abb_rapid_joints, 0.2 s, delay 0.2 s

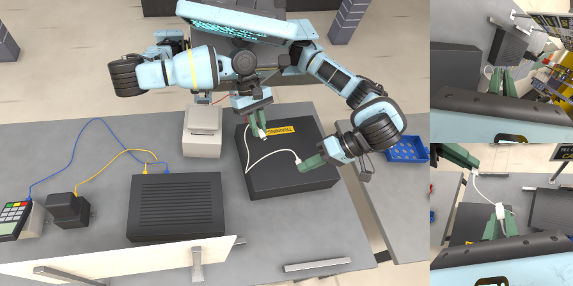R joints 153 23 -84 113 -94 81 75, 475 4 327, 60 25 -76, 35 -94 -3, 16. L joints 128 29 -62 69 114 -89 -127, 603 105 321, 3 -68 -74, 8 -73 68, 8. Torso joints 343. Base. Camera 914 -218 1012, -51 11 -85, 12 99 5
T_ROB_R: MoveAbsJ [153.3,22.8,-84.0,113.2,-94.0,81.1,74.9], vmax, fine, tool0;
T_ROB_R: g_MoveTo 15.8;
T_ROB_L: MoveAbsJ [127.5,29.4,-62.0,69.5,114.0,-89.3,-127.0], vmax, fine, tool0;
T_ROB_L: g_MoveTo 7.8;
Set_torso [342.6];
Set_base [0.0,0.0,0.0];

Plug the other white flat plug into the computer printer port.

T_ROB_R: MoveAbsJ [152.7,23.2,-82.0,113.7,-93.3,83.4,73.0], vmax, fine, tool0;
T_ROB_R: g_MoveTo 0.0;
T_ROB_L: MoveAbsJ [127.7,28.3,-60.8,69.0,114.6,-88.9,-129.3], vmax, fine, tool0;
T_ROB_L: g_MoveTo 0.0;
